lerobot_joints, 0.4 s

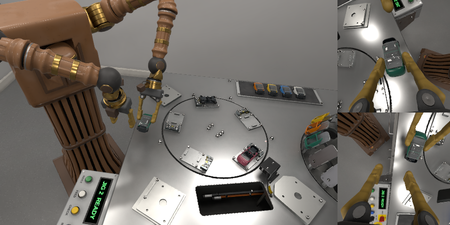R joints 116 -7 52 67 -36 -64 -74, 485 80 146, -11 15 -98, 81 59 0, 54. L joints 132 38 17 119 -130 1 54, 472 187 86, 37 -51 -77, -81 -59 0, 41. Torso joints 421. Camera 1003 -131 726, -55 45 -70, 60 80 3
{"right_j1.pos": 116.2, "right_j2.pos": -7.3, "right_j3.pos": 52.1, "right_j4.pos": 66.9, "right_j5.pos": -36.1, "right_j6.pos": -64.1, "right_j7.pos": -74.5, "right_grip.pos": 54, "left_j1.pos": 131.6, "left_j2.pos": 38.1, "left_j3.pos": 17.2, "left_j4.pos": 118.9, "left_j5.pos": -130.3, "left_j6.pos": 0.7, "left_j7.pos": 54.3, "left_grip.pos": 41, "t1.pos": 420.6}

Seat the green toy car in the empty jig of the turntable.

{"right_j1.pos": 117.5, "right_j2.pos": -5.3, "right_j3.pos": 52.0, "right_j4.pos": 69.9, "right_j5.pos": -36.2, "right_j6.pos": -63.6, "right_j7.pos": -74.4, "right_grip.pos": 54, "left_j1.pos": 136.5, "left_j2.pos": 46.4, "left_j3.pos": -0.1, "left_j4.pos": 109.9, "left_j5.pos": -136.5, "left_j6.pos": 19.3, "left_j7.pos": 48.9, "left_grip.pos": 20, "t1.pos": 421.0}
